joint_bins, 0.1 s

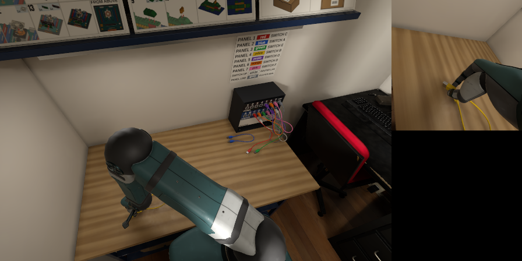R joints -48 58 117 -25 13, 355 362 852, -17 1 -99, 78 61 -13, 2, tips 17 34 124, 16 57 125, 7 45 64. Torso joints 787. Base. Head -15 49. Camera 15 153 1737, 64 -17 -75, -26 -97 0

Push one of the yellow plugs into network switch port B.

129 135 132 104 151 0 128 128 128 128 128 128 128 128 128 128 128 128 128 128 128
